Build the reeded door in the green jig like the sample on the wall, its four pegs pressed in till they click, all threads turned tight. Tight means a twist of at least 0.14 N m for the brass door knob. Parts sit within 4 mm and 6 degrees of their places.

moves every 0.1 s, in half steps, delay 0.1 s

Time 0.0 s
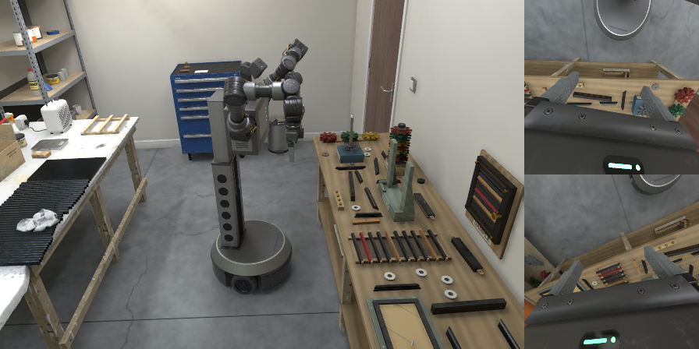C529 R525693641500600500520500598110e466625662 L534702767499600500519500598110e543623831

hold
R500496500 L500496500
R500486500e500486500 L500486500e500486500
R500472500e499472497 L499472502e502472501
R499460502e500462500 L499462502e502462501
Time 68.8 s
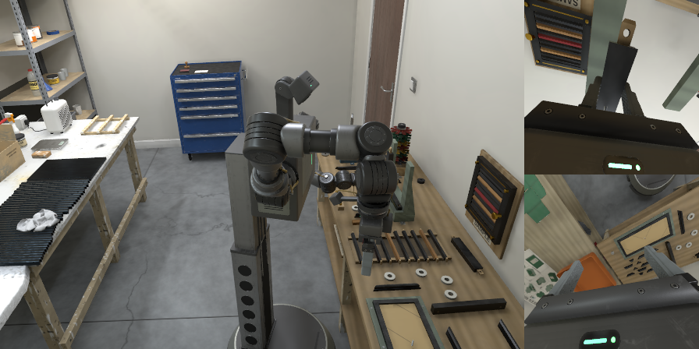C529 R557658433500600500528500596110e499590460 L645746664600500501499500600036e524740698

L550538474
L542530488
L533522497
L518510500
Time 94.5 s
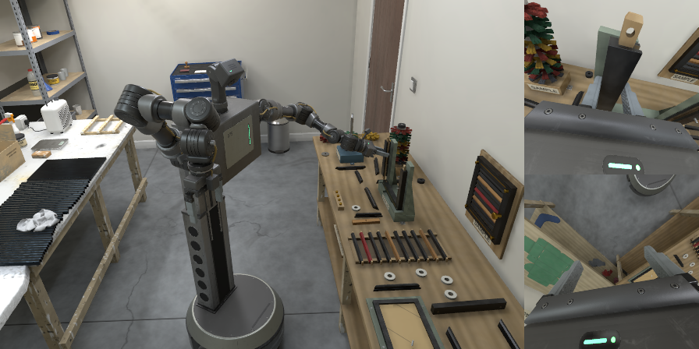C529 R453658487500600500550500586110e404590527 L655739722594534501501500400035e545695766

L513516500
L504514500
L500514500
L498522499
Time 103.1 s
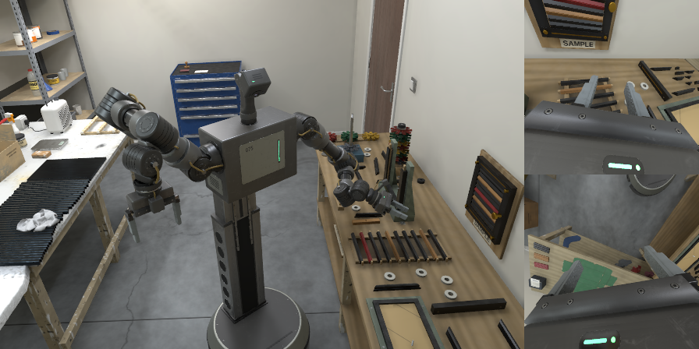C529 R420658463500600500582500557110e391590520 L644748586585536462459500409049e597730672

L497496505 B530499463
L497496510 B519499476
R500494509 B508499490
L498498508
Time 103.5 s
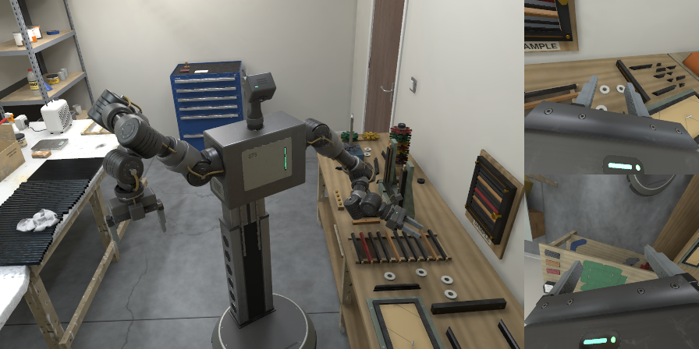C529 R412658460500600500586500550110e389590519 L646747566582536456453500412049e606730656

L499498506
hold
hold
hold
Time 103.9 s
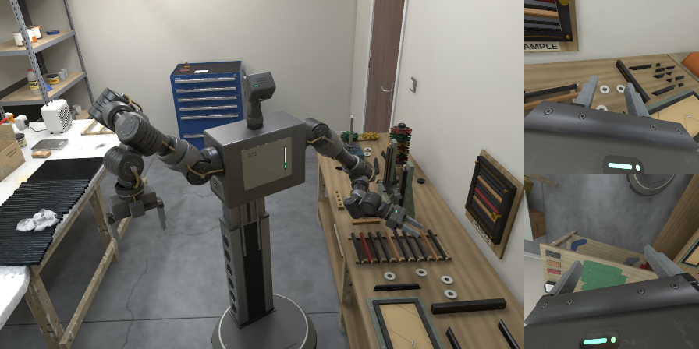C529 R413657461500600500586500550110e389589519 L646747567582536456452500412049e606730655

R501502498
hold
hold
hold
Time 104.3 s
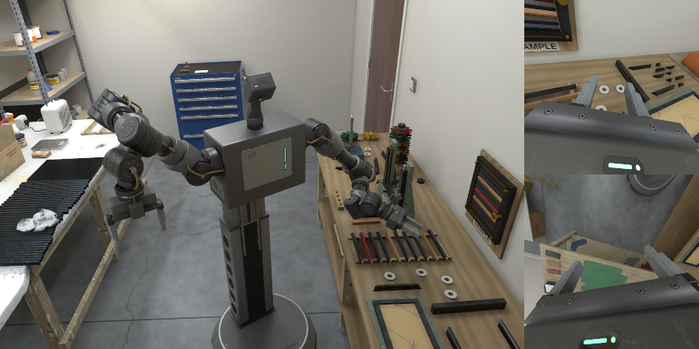C529 R413658460500600500586500550110e389590519 L646747566582536455452500412049e606730655

L507504504505502503495 B500500500
L516508508511506506481e524466524
L521510511514508507500e541442535
L524512515516508508482
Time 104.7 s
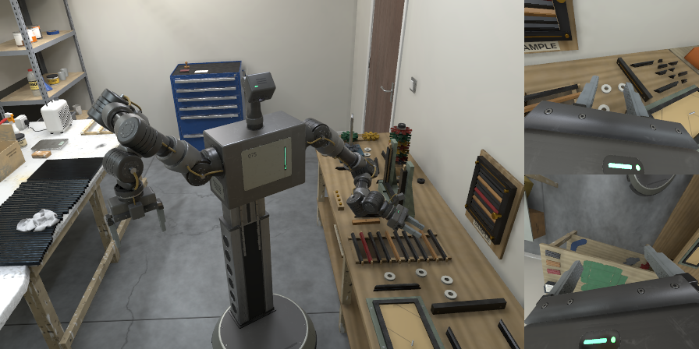C529 R413658460500600500586500550110e389590519 L649749568579542455449504414031e611723659

L519510515514508507500
L514508512511506506500
L505504507
hold
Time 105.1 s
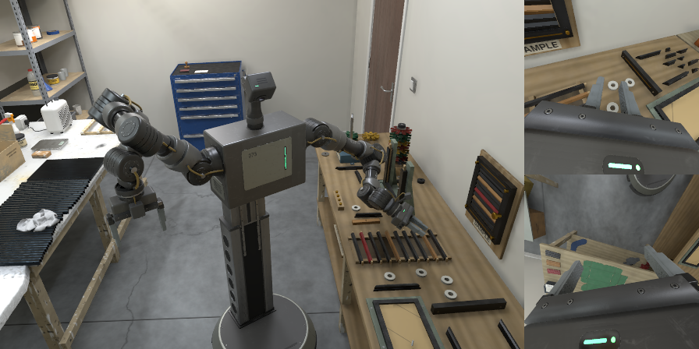C529 R413658460500600500586500550110e389590519 L653750570576548456446509416028e618711664

hold
hold
hold
L502500496501502498500
L507500490505504496500
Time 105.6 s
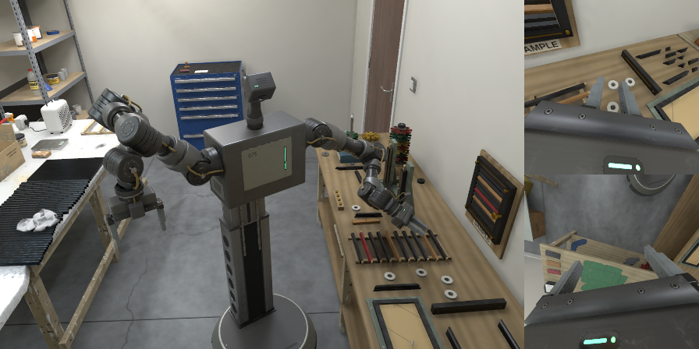C529 R413658460500600500586500550110e389590519 L652750570576548456446509417028e619709664

L513500480506510492500
L519500472509514487500
L525502466514518482500
L528506458517524480500
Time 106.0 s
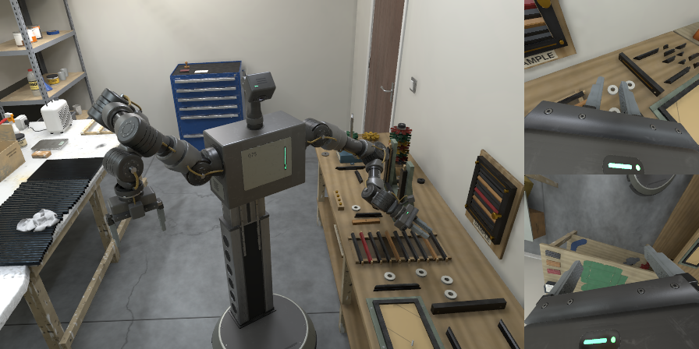C529 R413658460500600500586500550110e389590519 L657751564575544451439521424028e621709662

L535510455519528481500
L539516455524530481500
L544524460528532481500
L547532466532532485500
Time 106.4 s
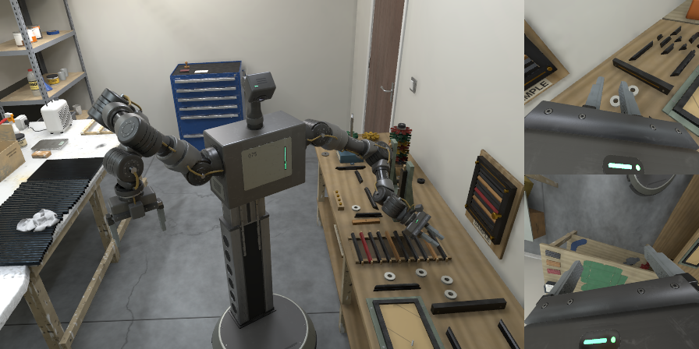C529 R413658460500600500586500550110e389590519 L664753555571542444430540441028e623707659

L552540478537532490500
L556548493539532495500
L557552512539528502500
L556550531540524510500
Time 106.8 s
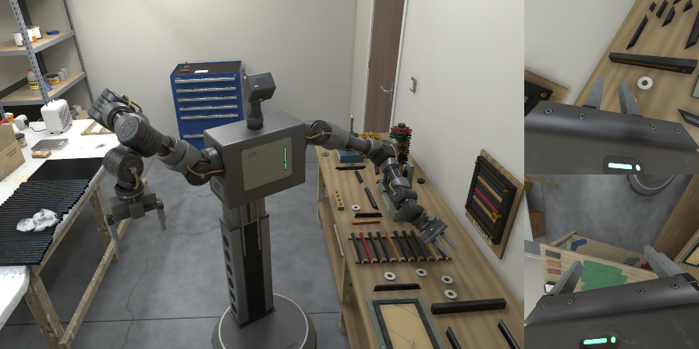C529 R413658460500600500586500550110e389590519 L677765552559556442422558477028e628701653

L553546550539520516500
L546540567539514520500e522464480
L534532578536508526500
L525522585533504531500
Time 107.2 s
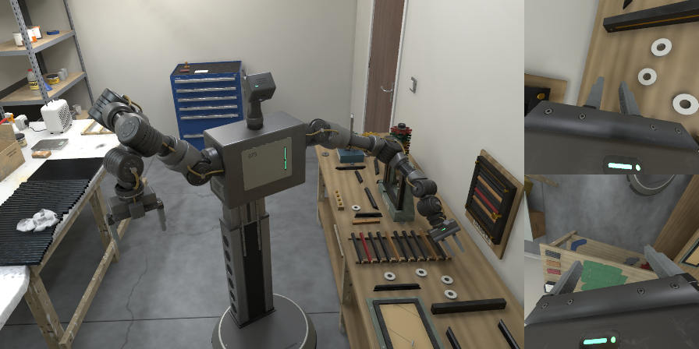C529 R413658460500600500586500550110e389590519 L687773563545576453414551499028e631696650

L513512588529500535500
L500502586524496535500
L491494579518494534500
L483488568515492532500
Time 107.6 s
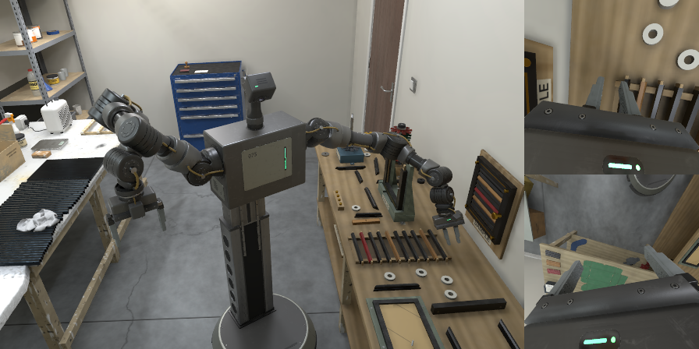C529 R413658460500600500586500550110e389590519 L689775582523592470404526506028e634690647

L479486557512492529500
L479484548509492525500
L481484535505494521500
L485488524503494515500
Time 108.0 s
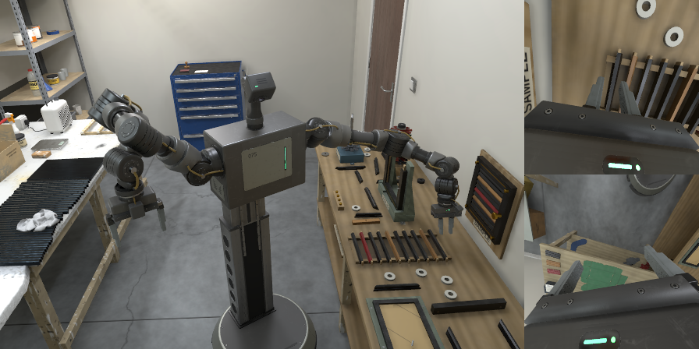C529 R413658460500600500586500550110e389590519 L684771595504597478400504501028e636685645

L491494513503496508500
hold
hold
hold
L500520500
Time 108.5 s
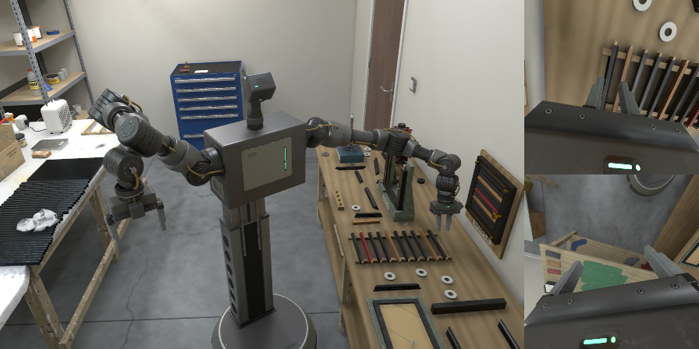C529 R413658460500600500586500550110e389590519 L683770597500598479400500499028e636685645

L500542500
L500560500
L500568500
L500558500
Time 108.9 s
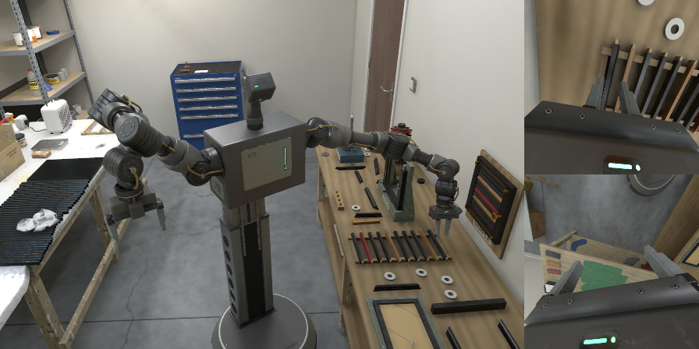C529 R413658460500600500586500550110e389590519 L683780597500598479400500499028e635691641

L500540500
L500520500
hold
L500500500
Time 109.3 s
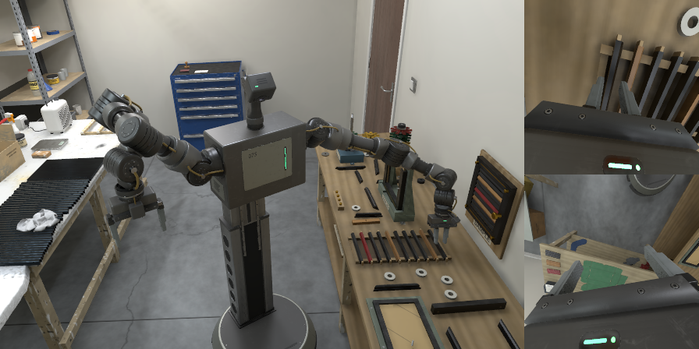C529 R413658460500600500586500550110e389590519 L683787597500598479400500499028e634694638

hold
hold
L500518500
L499536502
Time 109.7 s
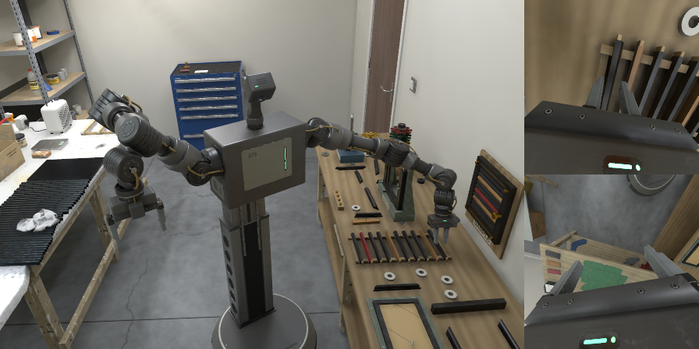C529 R413658460500600500586500550110e389590519 L683789597500598479400500499028e634695637

L500540500
L500536500
L500522500
hold
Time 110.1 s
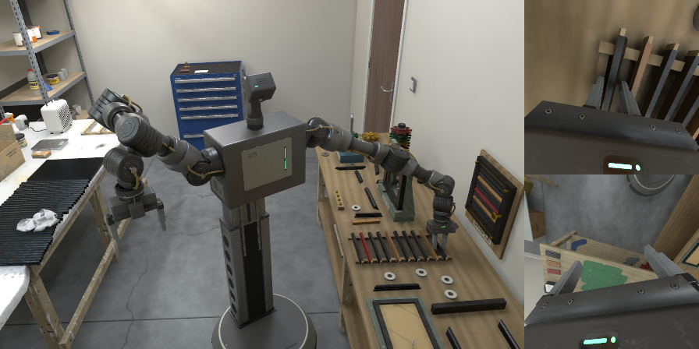C529 R413658460500600500586500550110e389590519 L683797597500598479400500499028e633699631

hold
L501498503500500500472
hold
hold
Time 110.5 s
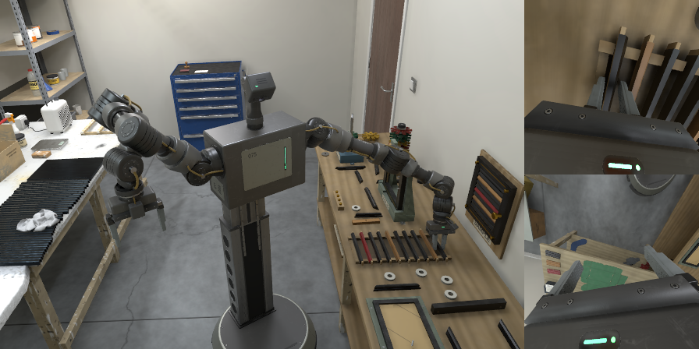C529 R413658460500600500586500550110e389590519 L683796597500598479400500499018e633699631

hold
L500496500
L500478500
L500460500
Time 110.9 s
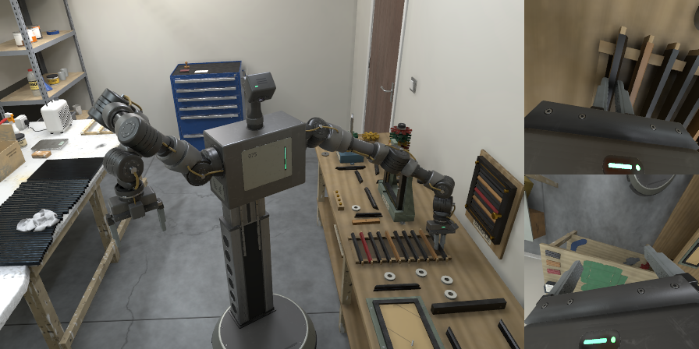C529 R413658460500600500586500550110e389590519 L683794597500598479400500499013e633698633

L500454500
L499460502
L498476499
hold
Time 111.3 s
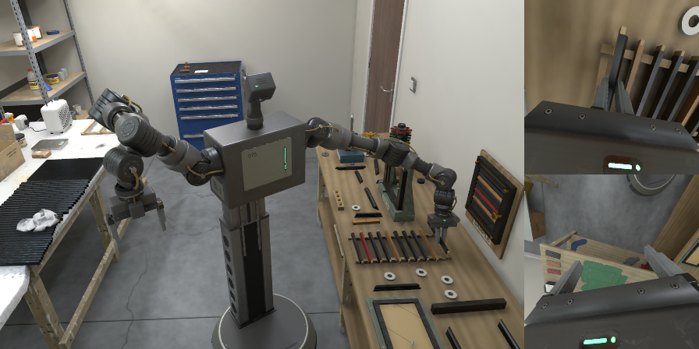C529 R413658460500600500586500550110e389590519 L683786597500598479400500499013e635693639

L500500500
hold
L496498503
L480486508
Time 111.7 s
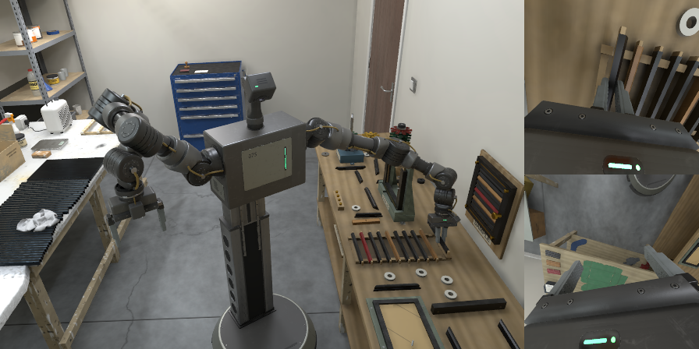C529 R413658460500600500586500550110e389590519 L683786597500598479400500499013e635693639

L461472518
L440458528
L426450534
L420444537
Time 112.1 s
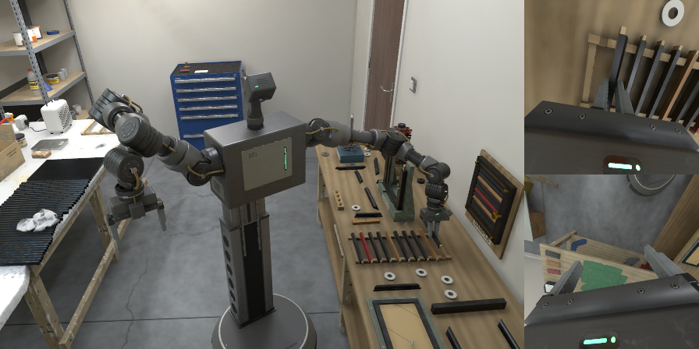C529 R413658460500600500586500550110e389590519 L674780602501598479400501499013e634688652

L421442540
L423440543
L425438544
L428438548
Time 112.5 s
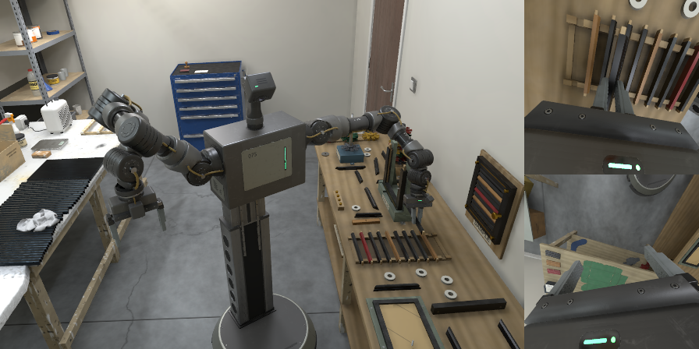C529 R413658460500600500586500550110e389590519 L655765612501598479400501499013e630662671

L430436552
L433434555
L439434556e457400530
L446434560e449406532
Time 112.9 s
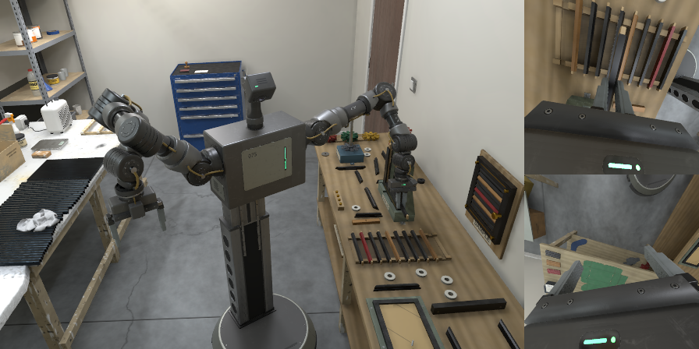C529 R413658460500600500586500550110e389590519 L640751623501598479400501499013e623638678

L449434564
L456434567
L461432570
L468432574
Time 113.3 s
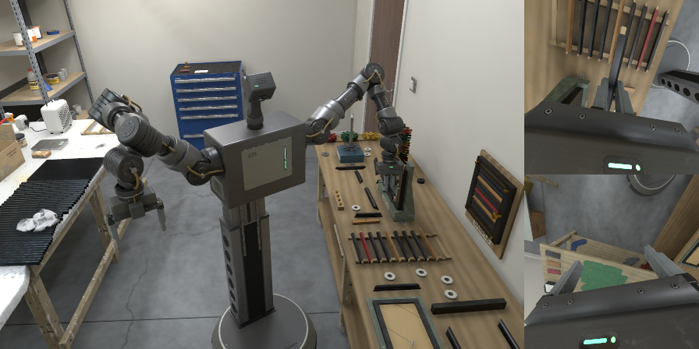C529 R413658460500600500586500550110e389590519 L631738636501598479400501499013e613623683

L476434576
L488436579
L498438582
L512444585
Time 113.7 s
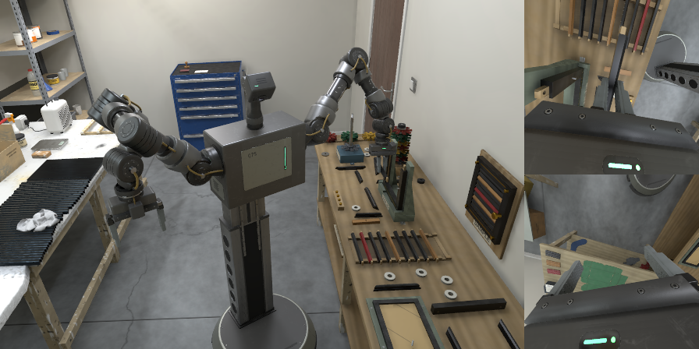C529 R413658460500600500586500550110e389590519 L627721655501598479400500499013e590604689

L527452586
L543462586
L559474581
L572490574502498501500
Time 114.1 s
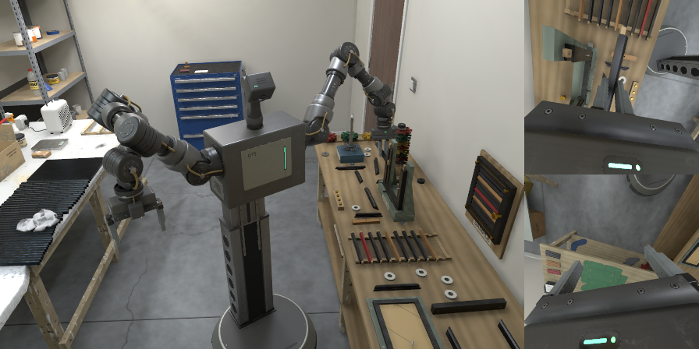C529 R412658460500600500586500550110e389590519 L636713674500598478400500499013e586601689

L580506562
L577520547
L567530531
L546536515
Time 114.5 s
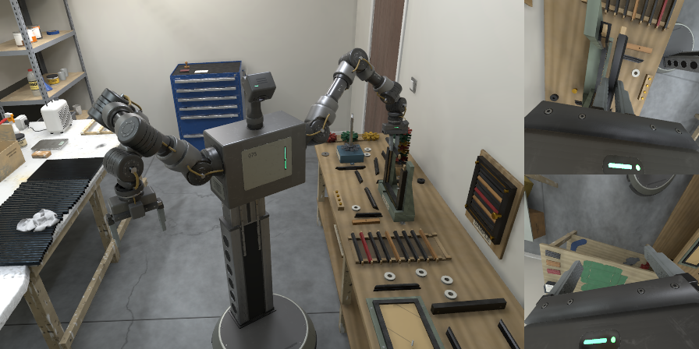C529 R413658460500600500586500550110e389590519 L652716685500598479400499499013e597610688

L524536506
L509522500
hold
hold
